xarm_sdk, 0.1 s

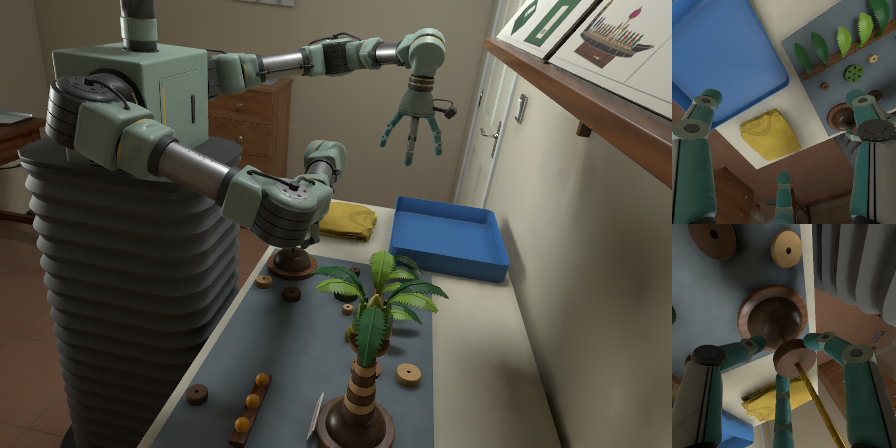R 347 104 114, -26 26 -93, -66 65 37, 51, tips 0 -32 146, 30 16 146, -31 16 147. L 582 256 319, 0 0 -100, 0 -100 0, 142, tips 0 82 147, 71 -41 147, -71 -41 147. Base. Camera 571 -909 648, -12 89 -43, 98 18 10
right.set_servo_cartesian([347.3, 104.2, 113.9, 158.2, 0.3, -134.8])
right.set_gripper_position(305)
right.move_thumb(0.0, -31.8, 146.3)
right.move_index(30.5, 15.9, 146.5)
right.move_middle(-30.7, 15.8, 146.5)
left.set_servo_cartesian([581.5, 256.1, 319.3, 179.9, 0.1, 0.1])
left.set_gripper_position(850)
left.move_thumb(0.0, 82.0, 146.6)
left.move_index(71.1, -41.1, 146.5)
left.move_middle(-71.1, -41.0, 146.5)
base.move(0.0, 0.0, 0.0)

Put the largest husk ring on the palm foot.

right.set_servo_cartesian([346.6, 104.0, 79.6, 158.2, 0.3, -134.8])
right.set_gripper_position(218)
right.move_thumb(0.0, -31.7, 146.3)
right.move_index(26.2, 15.2, 145.6)
right.move_middle(-26.0, 14.4, 145.6)
left.set_servo_cartesian([581.7, 255.7, 319.2, 180.0, 0.1, 0.0])
base.move(0.0, -0.1, 0.0)
